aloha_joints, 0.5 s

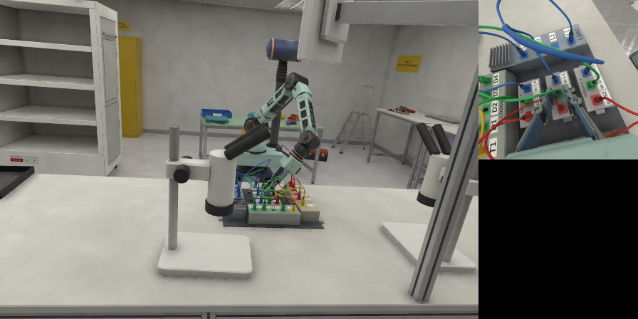R joints -41 38 -28 101 -19 56 119, 501 12 71, -1 -56 -83, -100 0 1, 26. Torso joints 431. Base. Camera 1754 -259 606, -95 10 -31, 8 99 8
[-0.713, 0.667, -0.490, 1.764, -0.332, 0.985, 2.069, 0.19, 0.431, 0.000, 0.000, 0.000]

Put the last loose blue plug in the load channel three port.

[-0.743, 0.626, -0.495, 1.746, -0.338, 1.041, 2.067, 0.19, 0.431, 0.000, 0.000, 0.000]
